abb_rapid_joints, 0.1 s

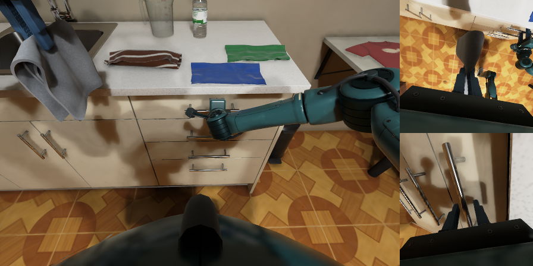R joints 84 13 -122 81 -164 58 23, 639 -54 804, 87 0 -50, 50 0 87, 33. L joints 143 49 -120 97 -59 97 41, 434 269 1136, 7 1 -100, -1 -100 -1, 9. Torso joints 342. Base. Head 0 48. Camera 108 0 1268, 67 0 -74, 0 -100 0
T_ROB_R: MoveAbsJ [84.0,12.8,-121.8,80.6,-163.8,58.4,23.2], vmax, fine, tool0;
T_ROB_R: g_MoveTo 32.9;
T_ROB_L: MoveAbsJ [143.0,48.6,-119.8,96.6,-59.1,96.6,40.9], vmax, fine, tool0;
T_ROB_L: g_MoveTo 8.6;
Set_torso [341.7];
Set_base [0.0,0.0,0.0];
Set_head [0.1,48.0];

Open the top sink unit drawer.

T_ROB_R: MoveAbsJ [84.0,12.7,-121.8,80.3,-163.7,58.3,23.1], vmax, fine, tool0;
T_ROB_R: g_MoveTo 0.0;
T_ROB_L: MoveAbsJ [143.1,48.6,-119.9,96.5,-59.0,96.6,41.2], vmax, fine, tool0;
T_ROB_L: g_MoveTo 6.0;
Set_base [0.2,0.0,0.0];
Set_head [0.1,47.9];
